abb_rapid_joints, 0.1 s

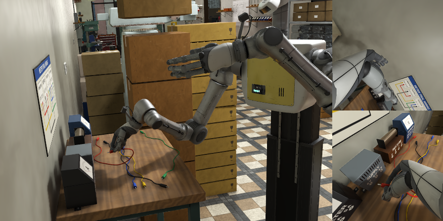R joints 13 20 1 109 -10 -96 117, 615 -461 102, 66 13 -74, -16 -94 -30, 0, tips 18 38 122, 19 61 124, 7 48 68, -11 47 60. L joints 59 44 -17 108 -119 59 -66, 646 22 540, 19 -98 -8, -95 -20 24, 104, tips 9 10 133, 25 -112 135, 7 -113 135, -11 -113 131. Torso joints 796. Base. Camera 1360 723 656, -65 -72 -27, -73 68 -6
T_ROB_R: MoveAbsJ [13.4,19.7,1.5,109.3,-9.7,-96.1,117.4], vmax, fine, tool0;
T_ROB_R: g_MoveTo 0.3;
T_ROB_R: Set_thumb [17.6,38.0,122.0];
T_ROB_R: Set_index [19.0,60.9,123.6];
T_ROB_R: Set_middle [7.0,48.1,68.0];
T_ROB_R: Set_ring [-10.9,46.8,60.5];
T_ROB_L: MoveAbsJ [59.0,44.2,-17.4,108.2,-119.4,58.7,-65.6], vmax, fine, tool0;
T_ROB_L: g_MoveTo 103.7;
T_ROB_L: Set_thumb [8.8,9.9,133.1];
T_ROB_L: Set_index [24.9,-112.5,134.8];
T_ROB_L: Set_middle [6.5,-112.5,135.3];
T_ROB_L: Set_ring [-11.4,-113.2,131.3];
Set_torso [795.6];
Set_base [0.0,0.0,0.0];

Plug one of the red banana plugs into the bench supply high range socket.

T_ROB_R: MoveAbsJ [14.1,18.6,4.7,105.5,-11.5,-96.3,122.5], vmax, fine, tool0;
T_ROB_R: g_MoveTo 0.0;
T_ROB_R: Set_thumb [18.6,47.0,119.0];
T_ROB_R: Set_index [21.0,52.4,119.6];
T_ROB_R: Set_middle [6.9,47.4,68.4];
T_ROB_R: Set_ring [-10.9,46.4,60.8];
Set_base [0.0,-0.1,0.0];
